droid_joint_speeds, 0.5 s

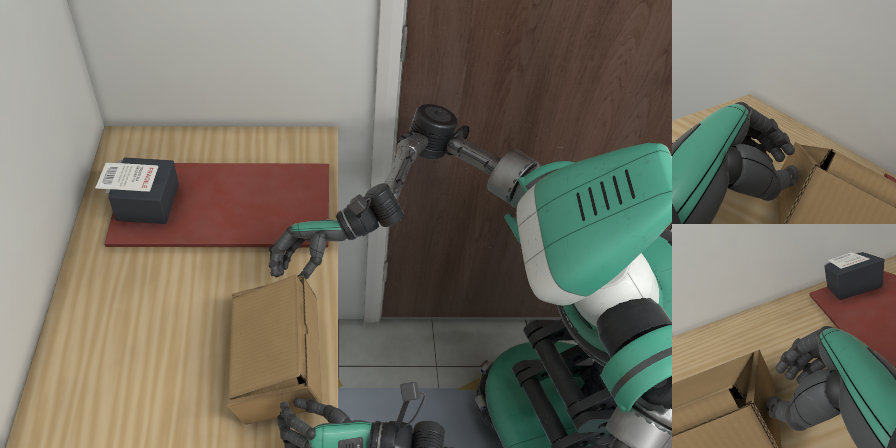R joints 126 60 -79 116 45 -67 126, 728 -170 908, 61 54 -58, 70 -71 7, 28, tips 15 26 124, 21 70 125, 4 69 125, -12 70 122, -27 72 109. L joints 74 27 -20 101 40 -45 71, 782 99 912, 45 -84 -29, -88 -38 -28, 12, tips 15 -34 124, 21 -61 125, 4 -60 126, -13 -61 122, -28 -63 109. Torso joints 24. Base. Camera 885 689 2024, -19 -64 -75, -96 28 0

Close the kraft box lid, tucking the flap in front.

[0.15, -0.34, 0.10, -0.72, 0.70, -0.27, -0.48, 0.61, 0.000, -0.003, 0.001, 0.000, 0.000, 0.000, 0.000, 0.000, 0.000, 0.000, 0.000, 0.000, 0.000, 0.000, 0.000, 0.49, -0.13, -0.12, -0.46, 0.16, -0.45, -0.01, 0.78, 0.002, 0.003, 0.000, 0.000, 0.000, 0.000, 0.000, 0.000, 0.000, 0.000, 0.000, 0.000, 0.000, 0.000, 0.000, 0.000, 0.000, 0.000, 0.000]
